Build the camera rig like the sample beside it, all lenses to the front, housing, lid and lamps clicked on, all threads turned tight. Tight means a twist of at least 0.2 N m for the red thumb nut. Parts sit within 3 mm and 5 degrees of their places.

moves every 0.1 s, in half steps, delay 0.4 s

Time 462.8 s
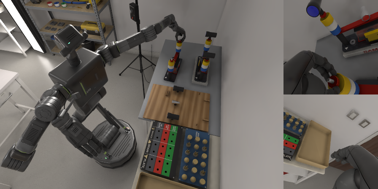C553 R437670318500600500585500447096t515488623i521606624m504606625r487607622l472604602e364673303 L572725571500600500401500487019t516470624i524432626m505438624r490458556l478458551e503666509

L499498497500420500500t500504500
L498498495500408500500m500499500
L500498496502408501500r500500501l500500501
L500498500502410501500i500501499m500499500r500500502
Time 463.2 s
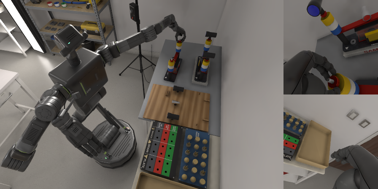C553 R437670318500600500585500447096t515488623i521606624m504606625r487607622l472604602e364673303 L572725571500600500402500481025t516472624i524429626m505435624r490458556l478458551e503666509

L499498502500412500500t499500500i500502499r501503503l501503503
L498498504500426500500t499497500i500507499m501502501r500502509l501503508
L499498502500456500500t499491500i500512500m501506501e500520509
Lt500498500i499500500m501499501l500500504
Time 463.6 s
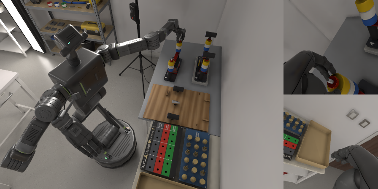C553 R437670318500600500585500447096t515488623i521606624m504606625r487607622l472604602e364673303 L572725571500600500433499426029t516475624i524428626m505433624r490458557l478458552e508670493

L498498499500496500500t501494498i499499499m500499499r500499500l500499500
L498500499500498500500t502490498i499505498m500504499r500499498l501499498
Lt501489498i500508499m500506499r500500497l501499498
L497498501498514499500m500505499r500500497l501500497
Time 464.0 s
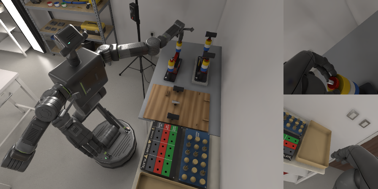C553 R438670318500600500585500447096t515488623i521606624m504606625r487607622l472604602e364673303 L572725571500600500470500405023t514473625i524434626m506436625r490460565l479462559e510679491

L497500501498546499500t501489497i499508498r500500497
L498500499498574499500t501487497m500504498l500500498
L496498498500586500500t500486497i498508498r500499498e490436520
L498498499501588498500t498486496i498510497m500504498l500499499
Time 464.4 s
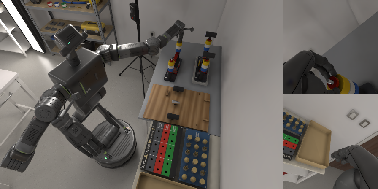C553 R437670318500600500585500447096t515488623i521606624m504606625r487607622l472604602e364673303 L572725571500600500470500405021t515471624i524433626m506437625r490460563l479460557e510679492

L499498497501592498500i499512497m500505499
L499498497500598500500t495486495i499514496
L499498497500588500500t494485495i499515495m500504498r500500499l500500499
L497498496501558498500t493484495i498514496m500505498
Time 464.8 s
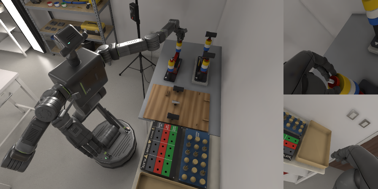C553 R437670318500600500585500447096t515488623i521606624m504606625r487607622l472604602e364673303 L572725571499600499427499432019t518469624i524432626m506438624r490459561l479460555e509671492

L497498496500530500500
L498498495500512500500t492482494i498515496m500505498r500499499
Lt491481493i498516495m501506497
hold
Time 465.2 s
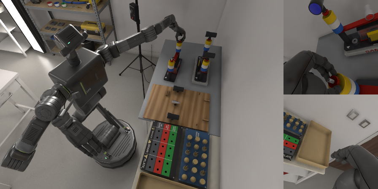C553 R437669319500600500585500447096t515488623i521606624m504606625r487607622l472604602e364673303 L572725571500600500401500486018t520469624i524433626m506440624r490459560l478460554e504665508

Lt491479492i498517495m501507497r500500499l500499499
hold
Lt490477490i498518494m500508496r500500499
Lt495488496i499509497m500504498
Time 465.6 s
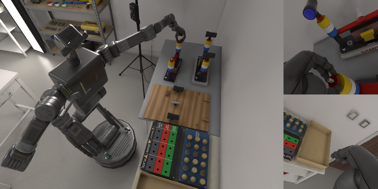C553 R437670318500600500585500447096t515488623i521606624m504606625r487607622l472604602e364673303 L572725571500600500400500494017t520468624i524432626m505440624r490458559l478460554e502666512

L498498495500504500500t501500500i500500499m500501500r500500501l500501501
Lt501501500i500499500m500499500
Lt500502500i500498500m500498500
L498498495499500502500t499502500i500498500m501498500e496496503
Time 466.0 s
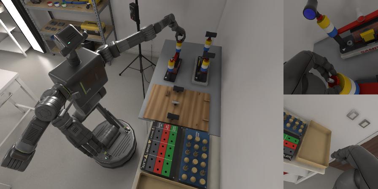C553 R437670318500600500585500447096t515488623i521606624m504606625r487607622l472604602e364673303 L572725571500600500400500494017t519468624i524432626m505439624r490458558l478459553e502666512

L499498493t499503500i500497500m501497500
L502498492500474500500t499505500m501496500
L502498492500432500500t499505500i500499500m501496500
L501498494501404503500m500498500
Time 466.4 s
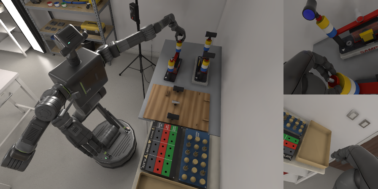C553 R437670318500600500585500447096t515488623i521606624m504606625r487607622l472604602e364673303 L572725571500600500400500496021t520470624i524430626m505438624r490458559l478460554e502666512

L501498498502400501500m499500500e528526411
L501498503502408501500t501500500
L500498504502412501500t501499500
L500498504502412501500t500499500
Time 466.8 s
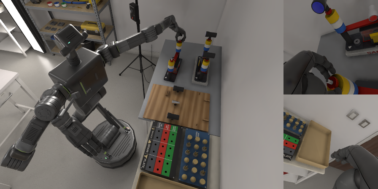C553 R437670318500600500585500447096t515488623i521606624m504606625r487607622l472604602e364673303 L572725570500600499406500466029t519474624i524428626m506433624r490458559l478460554e504664505

L498498504502428501500t496497501i500506500m501502501r500502507l501501506
L497498501502460501500t496502500i500512499
L498498499500484500500t497502500i500511500m501503501
Li500503500m501504500
